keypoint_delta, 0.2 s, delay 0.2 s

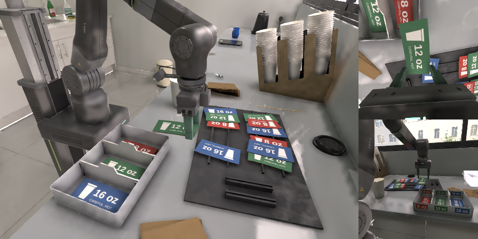R 50 330 463, 9 100 -2, 31 -1 95, 62. Base. Camera 448, 2 55 83, 100 -4 0

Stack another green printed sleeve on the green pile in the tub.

R403497456509499500511500489 B500500500
